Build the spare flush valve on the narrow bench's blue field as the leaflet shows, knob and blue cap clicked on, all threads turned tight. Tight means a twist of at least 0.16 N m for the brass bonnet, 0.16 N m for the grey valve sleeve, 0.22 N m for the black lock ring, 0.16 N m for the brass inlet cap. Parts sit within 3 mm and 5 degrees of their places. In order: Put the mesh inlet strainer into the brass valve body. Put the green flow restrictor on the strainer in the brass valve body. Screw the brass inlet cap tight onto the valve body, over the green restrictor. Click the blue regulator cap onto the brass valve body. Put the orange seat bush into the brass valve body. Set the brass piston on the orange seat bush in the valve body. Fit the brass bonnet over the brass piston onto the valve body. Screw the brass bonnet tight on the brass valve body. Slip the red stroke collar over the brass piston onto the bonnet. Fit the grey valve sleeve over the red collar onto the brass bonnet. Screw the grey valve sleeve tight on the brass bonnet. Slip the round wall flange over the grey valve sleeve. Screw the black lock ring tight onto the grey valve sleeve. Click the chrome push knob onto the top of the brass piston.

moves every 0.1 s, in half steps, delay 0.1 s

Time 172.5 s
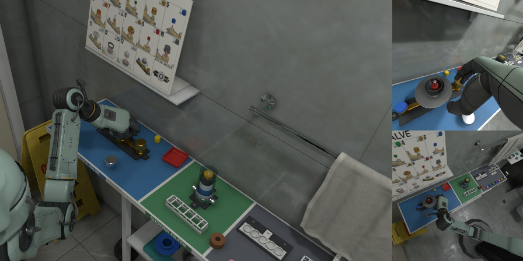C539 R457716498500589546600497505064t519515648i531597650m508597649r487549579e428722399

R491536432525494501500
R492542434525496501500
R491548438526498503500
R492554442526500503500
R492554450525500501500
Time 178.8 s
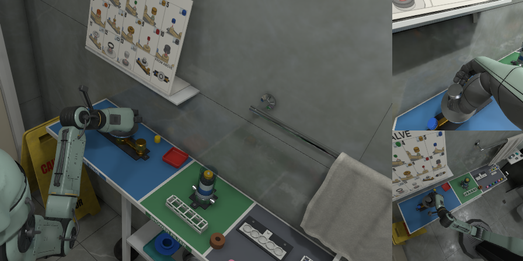C539 R458710518496567574600497508053t520519649i531592650m508590649r487550573e430723399

R476476503r500499505
R464490504r500500503
R458500505
R472510504r500500501
R488518501
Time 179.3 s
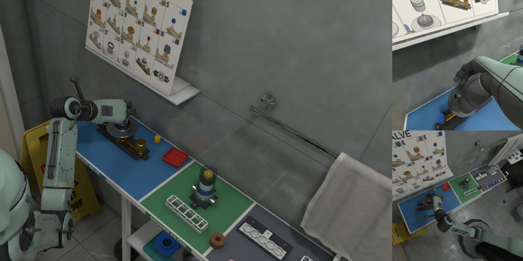C539 R450706519496567574600497508051t520521649i531592650m509591649r487548579e426721400

R498522501
R500528500m499500501
R500532500
R501534502
R501532502m497500502
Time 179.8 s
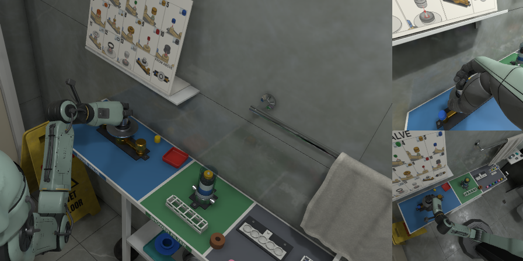C539 R450708519497566575600495508051t520521649i531592650m511591649r487548580e426722399

R501528502
R501510504
R503492503
R519488501m496500502
R535490499m496500501
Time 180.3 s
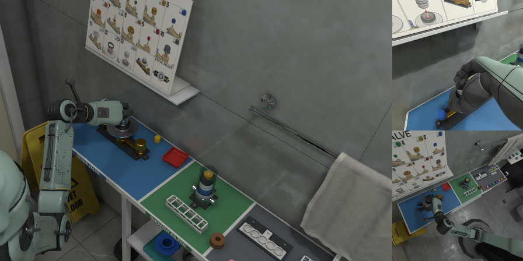C539 R449707519497567574600496508051t520521649i531592650m509591650r487548580e426722400

R542498495m500500499
R538512494
R522536498m502500499
R508552500
R500536500
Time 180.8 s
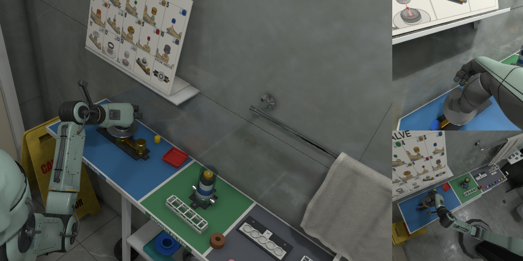C539 R458710518496567574600497508051t520521649i531592650m508591650r487548580e430723398

R499512498
hold
R500500500
Rt500502500i500498500m500498500
R500502500t500505500i500495500m500495500
Ri500495500
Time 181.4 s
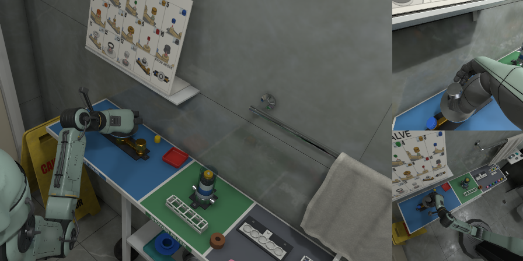C539 R459715518496567574600497508050t520522649i531591650m508591650r487548580e430724396

Rt500504500i500495500m500495500
R500498500t500504500i500495500m500495500
Rt500499500i500495500m500495500
R500498500i500499500m500495500
Rt500505499i500498499m500499499
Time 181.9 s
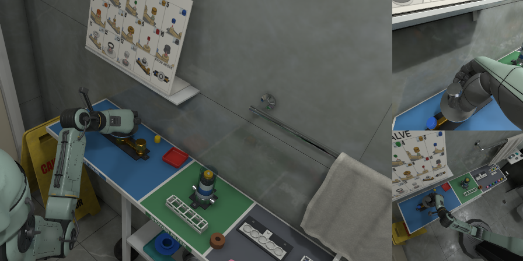C539 R459715518496567574600497508039t520525649i531583650m508583650r487548580e430724396

R500498500t501514498i499496499m500497499r500500497
R500492500t502520496i499492498m500495498r500500496
R500486500t502519496i499491498m500493497
Ri499489498m500491497r500500496
Ri499490498
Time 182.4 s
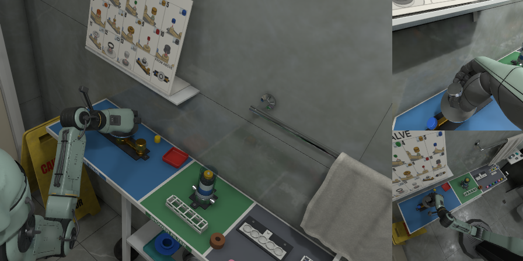C539 R458714518496567574600497508036t518528649i531583650m508583650r487548576e430724397

Rt504518496r500500497
Rr500501497
Rt503514497i499493498m500494498r500500498
R501498498t501505499i500498499m500498499r500500501
R501506498t500499500i500501500m500501500
hold
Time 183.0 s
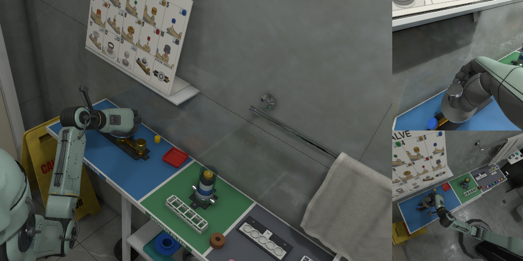C539 R459714518496567574600497508037t518526649i531583650m508583650r487549572e430724396

Ri500501500m500501500
Rt501500500i500501500m500501500
Rt500498500i500503500m500503500
R499502498t501494500i500507500m500507500r500500502
Rt502492500i500507500m500507500r500500504
Rt502496500r500500505
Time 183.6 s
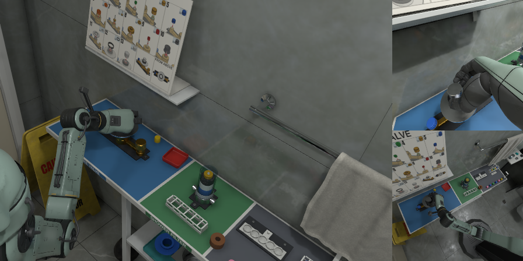C539 R459715518496567574600497508046t518523649i531588650m508587650r487549573e430724396

Rt501500500r500500504
R500492492t501500500i500502500m500502500
R502478477t500496500i500505500m500505500
R491468467t500495500i500506500m500506500r500500501
R474466466i500504500
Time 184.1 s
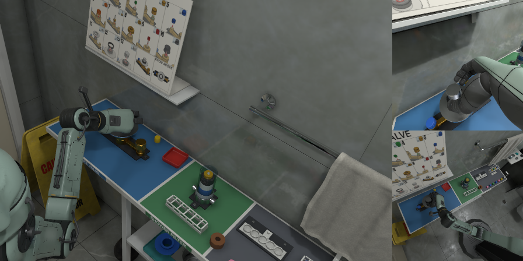C539 R459713516496567574600497508057t520518649i531594650m508594650r487549579e430725395

R449470473
R421476485501500502500
R405484493502500501500
R398494499502500501500
R399504503
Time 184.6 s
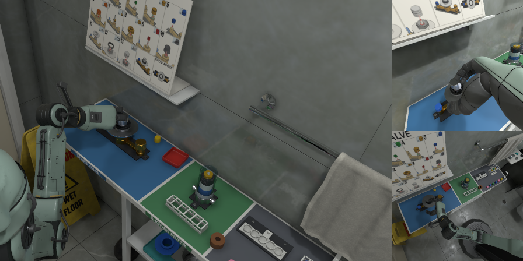C539 R439705509496566575600498508065t519514649i531598650m508598650r487549580e421725395

R402508506501498504500
R412508506503498503500
R432504502
R458500499
R484500500
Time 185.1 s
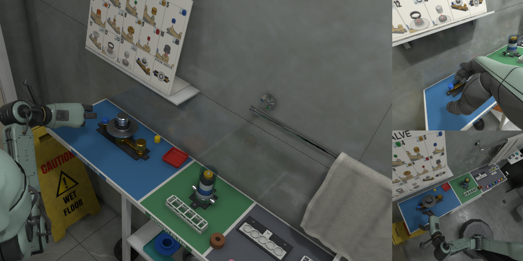C539 R417706510495565576600499508065t519514649i531598650m508598650r487549580e413723395

R498500501
hold
hold
hold
hold
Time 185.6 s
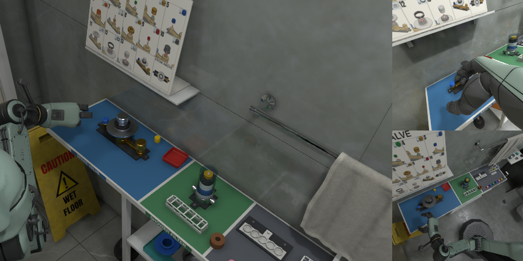C539 R415706510494565576600499508065t519514649i531598650m508598650r487549580e412723395

hold
hold
hold
hold
hold
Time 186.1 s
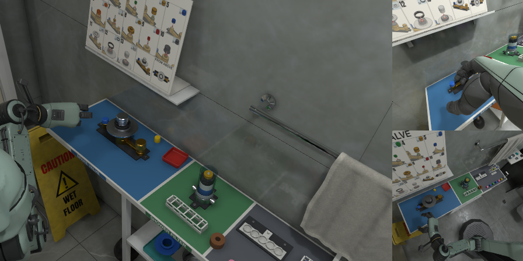C539 R415706510494565576600499508065t519514649i531598650m508598650r487549580e412723395

done
